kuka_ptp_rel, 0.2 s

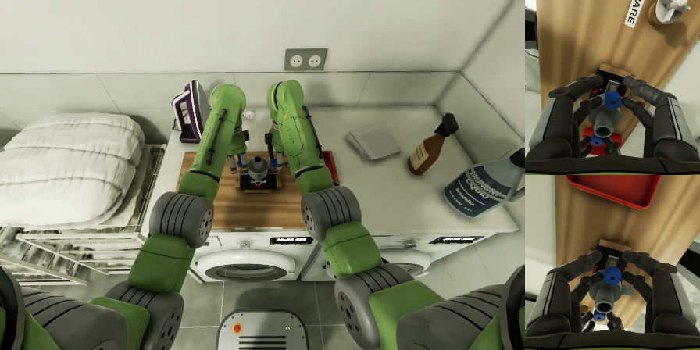R joints -15 24 48 37 127 139 -56, 606 -58 131, 0 0 -100, -95 -31 0, 28, tips 18 -22 146, 18 22 146, -18 23 147, -18 -23 146. L joints -12 15 64 27 50 -135 -100, 591 88 132, 0 0 -100, 95 31 0, 28, tips 18 22 147, 18 -22 147, -18 -23 147, -18 23 147. Torso joints 802. Base. Head 0 54. Camera 107 0 743, 58 0 -81, 0 -100 0

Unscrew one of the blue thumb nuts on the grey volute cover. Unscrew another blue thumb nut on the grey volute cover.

R: PTP_REL {A1 -0.19, A2 -1.37, A3 -1.86, A4 5.46, A5 -3.32, A6 4.22, A7 22.10}
R: GRIP(30.2)
L: PTP_REL {A1 0.21, A2 3.14, A3 -5.81, A4 3.52, A5 1.33, A6 -1.82, A7 -24.02}
L: GRIP(29.3)
